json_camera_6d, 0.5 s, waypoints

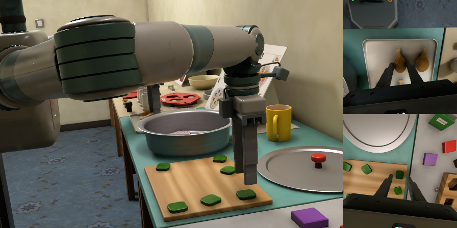R 151 119 832, 8 97 24, 15 22 -96, 52. L -60 3 1513, 7 97 24, -33 -20 92, 45. Base. Camera 391, -7 -97 -24
{"right": {"position": [0.151, 0.119, 0.832], "rotation": [0.986, -0.107, 0.124, 0.146, 0.225, -0.963], "gripper": 0.052}, "left": {"position": [-0.060, 0.003, 1.513], "rotation": [-0.943, 0.146, -0.300, -0.325, -0.204, 0.923], "gripper": 0.045}, "base": [0.000, 0.000, 0.000]}

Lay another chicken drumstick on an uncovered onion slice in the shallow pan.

{"right": {"position": [0.150, 0.119, 0.832], "rotation": [0.986, -0.108, 0.124, 0.146, 0.225, -0.963], "gripper": 0.052}, "left": {"position": [-0.041, -0.063, 1.440], "rotation": [-0.757, 0.213, -0.618, -0.649, -0.133, 0.749], "gripper": 0.041}, "base": [0.000, 0.000, 0.000]}
